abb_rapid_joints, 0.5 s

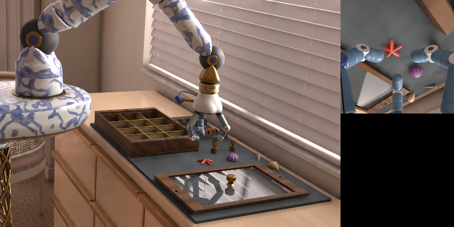R joints 32 47 3 92 -4 41 -40, 501 -255 78, 0 0 -100, 97 23 0, 46, tips 0 -31 132, 27 16 132, -27 16 133. Torso joints 539. Base. Camera -344 -1636 614, 45 85 -27, 89 -44 7
MoveAbsJ [32.3,47.5,3.4,92.1,-3.9,40.8,-40.3], vmax, fine, tool0;
g_MoveTo 46.3;
Set_thumb [0.0,-31.2,132.5];
Set_index [26.6,15.6,132.3];
Set_middle [-26.9,15.9,132.9];
Set_torso [539.0];
Set_base [0.0,0.0,0.0];

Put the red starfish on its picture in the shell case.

MoveAbsJ [33.0,48.7,2.2,89.5,-2.8,42.0,-38.1], vmax, fine, tool0;
g_MoveTo 46.5;
Set_thumb [0.0,-31.4,132.5];
Set_index [26.7,15.8,132.3];
Set_middle [-27.0,16.0,132.8];
